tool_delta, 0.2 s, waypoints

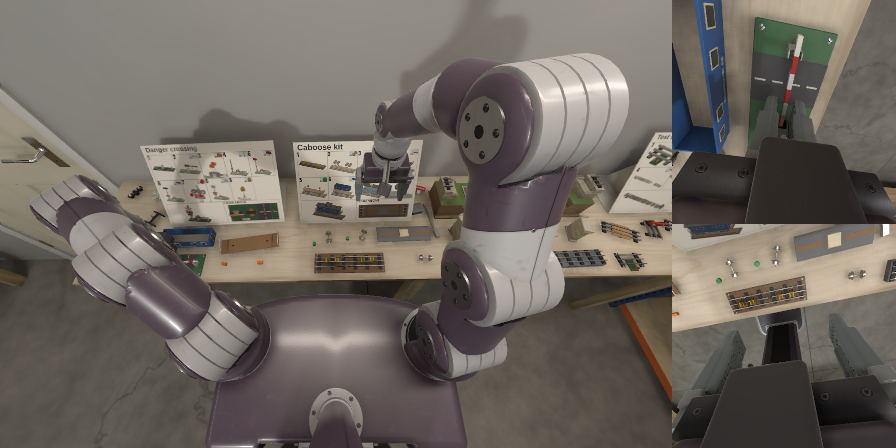R 109 533 390, 0 100 0, 100 0 0, 94. L -537 818 323, -1 100 0, 1 0 -100, 16. Base. Head 0 60. Camera 861, 0 87 50, 100 0 0

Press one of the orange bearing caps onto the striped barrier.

R500500500500500500500 L502500486500499498500 E501499
